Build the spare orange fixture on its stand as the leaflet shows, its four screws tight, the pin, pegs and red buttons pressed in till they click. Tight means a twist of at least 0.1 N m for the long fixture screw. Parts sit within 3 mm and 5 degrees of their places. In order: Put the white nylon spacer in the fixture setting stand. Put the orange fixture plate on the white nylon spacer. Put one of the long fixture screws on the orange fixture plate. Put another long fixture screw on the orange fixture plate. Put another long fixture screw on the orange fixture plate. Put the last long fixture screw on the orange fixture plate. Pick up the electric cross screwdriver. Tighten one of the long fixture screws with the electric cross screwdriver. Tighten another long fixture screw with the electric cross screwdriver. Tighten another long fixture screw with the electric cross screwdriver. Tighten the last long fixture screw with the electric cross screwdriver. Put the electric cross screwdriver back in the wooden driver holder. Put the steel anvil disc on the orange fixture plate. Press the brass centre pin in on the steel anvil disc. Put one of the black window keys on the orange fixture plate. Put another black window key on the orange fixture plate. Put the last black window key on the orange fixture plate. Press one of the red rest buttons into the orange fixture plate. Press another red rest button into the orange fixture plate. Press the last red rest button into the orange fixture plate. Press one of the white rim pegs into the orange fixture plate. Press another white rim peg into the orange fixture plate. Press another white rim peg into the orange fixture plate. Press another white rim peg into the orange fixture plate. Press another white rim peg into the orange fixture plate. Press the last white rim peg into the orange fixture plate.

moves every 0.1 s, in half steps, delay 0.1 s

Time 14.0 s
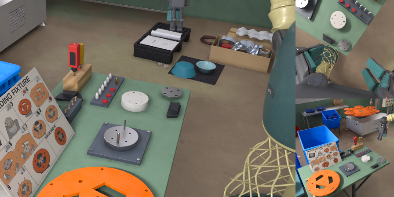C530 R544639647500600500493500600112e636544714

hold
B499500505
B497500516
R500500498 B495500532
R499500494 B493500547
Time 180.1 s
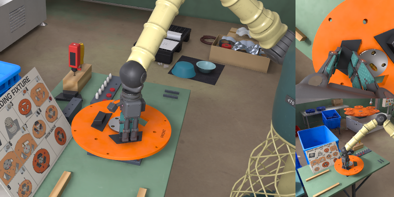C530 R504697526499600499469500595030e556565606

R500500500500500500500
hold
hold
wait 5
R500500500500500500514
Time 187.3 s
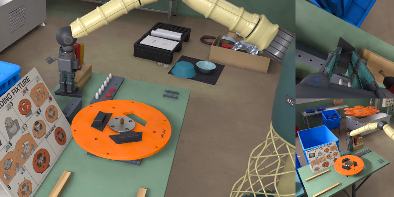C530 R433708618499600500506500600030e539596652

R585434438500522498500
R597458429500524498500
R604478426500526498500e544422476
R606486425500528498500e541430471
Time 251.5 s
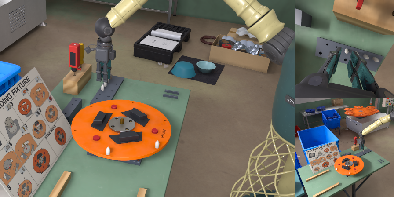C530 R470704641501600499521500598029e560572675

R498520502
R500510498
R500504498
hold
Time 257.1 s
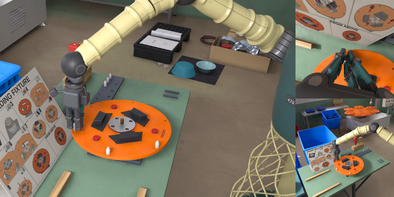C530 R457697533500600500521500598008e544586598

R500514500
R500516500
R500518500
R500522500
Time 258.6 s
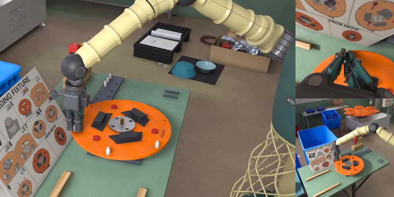C530 R457699533500600500521500598008e544587597

hold
hold
hold
R500490500
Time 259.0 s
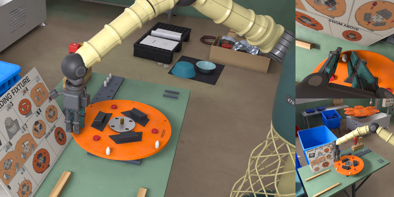C530 R457698533500600500521500598029e544587597

R500476500
R500462500
R502454500e508480508
R504458528e509470531
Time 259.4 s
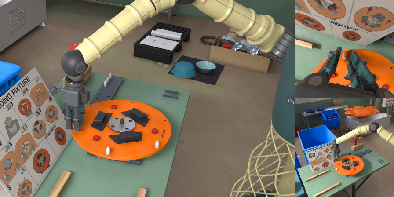C530 R457695533500600500521500598029e545585598

R509476580e510458565
R516494619e510456590
R518506635e510460600
R518514635e510468600
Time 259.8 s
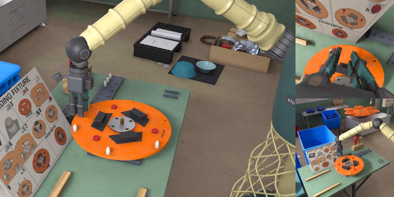C530 R459688548500600500521500598029e547576611

R518516637e512474600
R518516637e515480597
R518516637e517486595
R516516638502500500500e519490594
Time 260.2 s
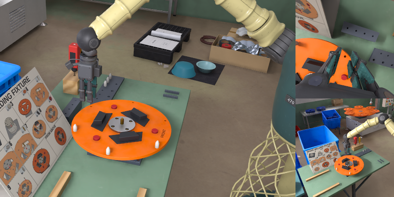C530 R463691578500600499521501598029e550570633

R516516638e521494594
R518516635e522496591
R518516635e524500589
R517516631e525504585
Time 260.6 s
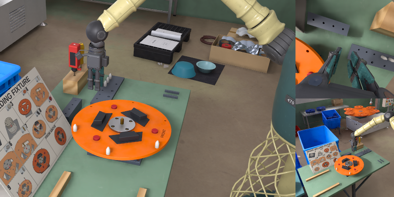C530 R466695609500600499521501598029e555568655

R516518628e524508583
R516522619e523512575
R513526604e518516562
R509528578
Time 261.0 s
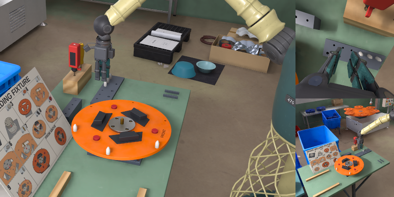C530 R470700637500600499521501598029e560570674

R506528554
R505526532
R503524516
R501516504
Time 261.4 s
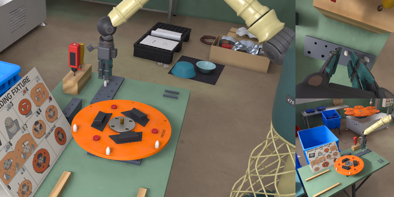C530 R472706651500600500521500598029e562574681

R502508500
R502502498
hold
hold
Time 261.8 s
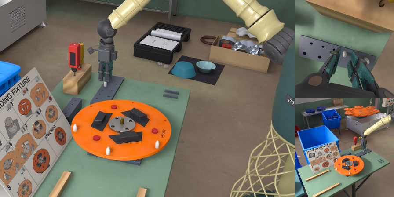C530 R472709652500600500521500598029e561575681

R502512498
R503526497
R503534497
R502532498e488518503
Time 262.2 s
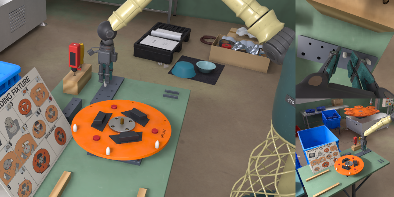C530 R472711651500600500521500598029e559576680

R502518500
hold
hold
hold
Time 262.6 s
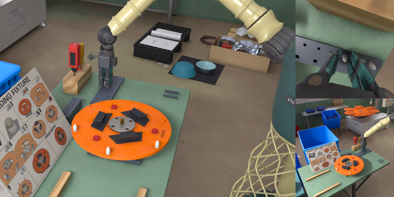C530 R472716651500600500521500598029e558579681

R502498498500500500471
hold
hold
hold
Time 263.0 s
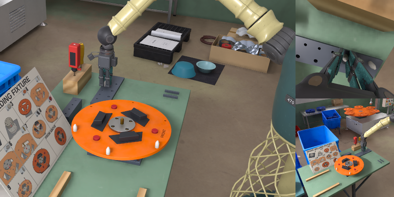C530 R472716651500600500521500598010e558579681

R502498498
R502488498
R502472498
R502448498
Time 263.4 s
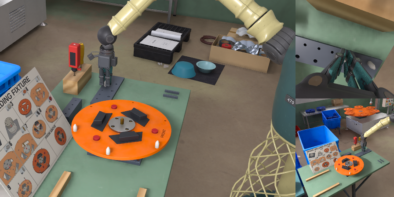C530 R472716651500600500521500598008e558578680

R508434492
R532436458e530452489
R558444420e532440470
R574456398e528436453
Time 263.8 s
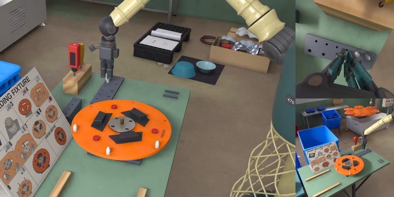C530 R473705650500600500521500598008e564570680

R580468390e522442444
R580478390e518450443
R580482390e519452438
R579484394e519456436
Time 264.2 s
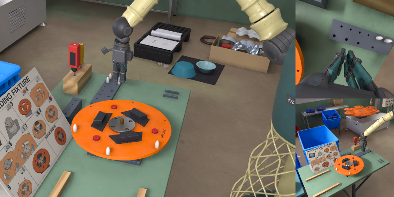C530 R492696624499600501521500598008e569557668

R581484392e520460434
R582482390e521460430
R580482390e521464430
R579482392e523466429
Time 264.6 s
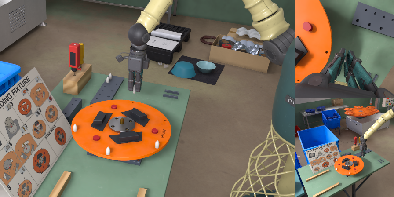C530 R509693601499600501521499598008e574547652

R577482395e523470429
R575484395e523474429
R572488400e522478432
R563496412e517486439
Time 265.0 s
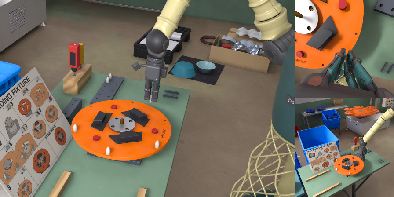C530 R526689578499600501521499598008e580539634

R554504429
R537514447
R525520464
R514522479
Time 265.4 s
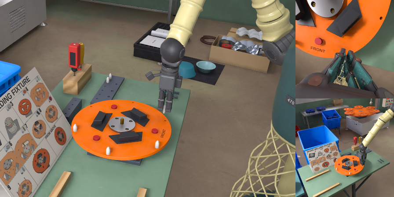C530 R538689562500600501521499598008e583537621

R507518492
R502512498
R500506500
hold
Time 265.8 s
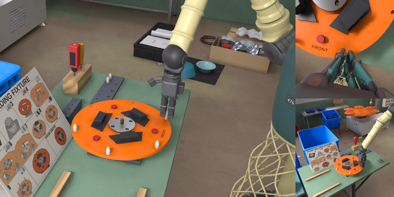C530 R539694559500600500521500598008e582538616

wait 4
R500502502
R498502502
R498502502
hold
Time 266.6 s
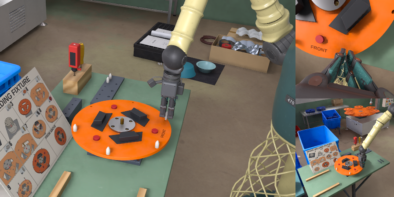C530 R539694560500600500521500598008e581538616

hold
R500500500
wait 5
R500502500
R500506500
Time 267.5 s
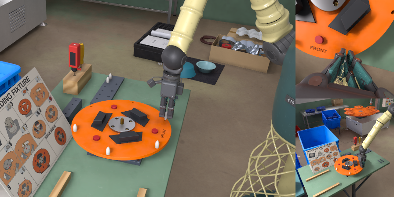C530 R539694560500600500521500598008e581539616

R502508500
R502510500
R500510500
R500512500
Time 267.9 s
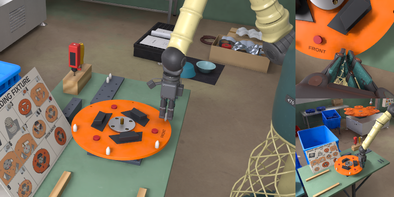C530 R539696560500600500521500598008e580539615

R500514500
R500514500
R500518500
R500520500
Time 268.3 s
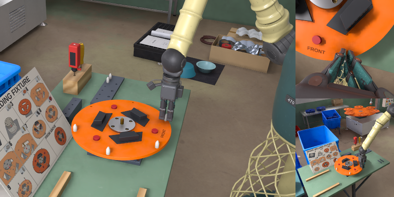C530 R539697560500600500521500598008e580540614

R500516500
hold
R500516500
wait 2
R500506500
R500498500e496500511
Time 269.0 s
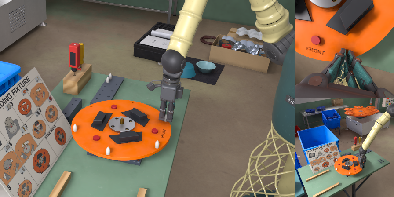C530 R539698560500600500521500598008e579540614

R500496500e496500509
Re500498502
hold
hold
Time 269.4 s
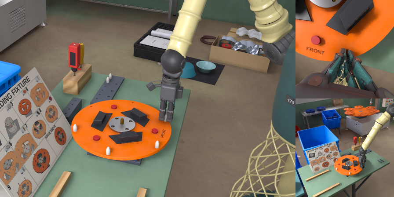C530 R539698560500600500521500598008e579540615

R500500500
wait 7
R500500500500500500521
hold
hold
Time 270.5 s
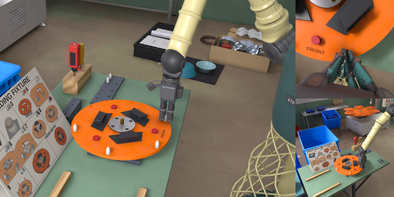C530 R539698560500600500521500598008e579540615

hold
hold
R502488500
R502472500
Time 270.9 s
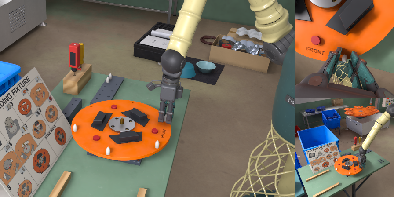C530 R539698560500600500521500598029e579540615

R502458498
R500452498
R482462529
R453478574e495502577
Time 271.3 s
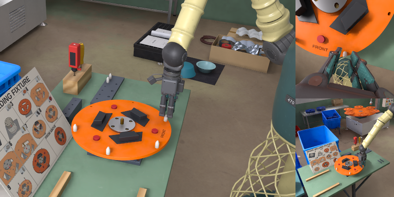C530 R539690560500600500521500598029e583537619

R433496603e480516595
R425510615e475524592
R424516617e474528586
R425518615e477530581
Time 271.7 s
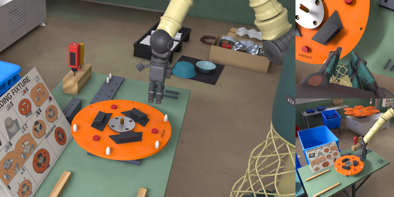C530 R526688580500600499521501598029e580540638

R424518617e478534579
R422520620e480536578
R424518617e483538573
R426518617e485540571
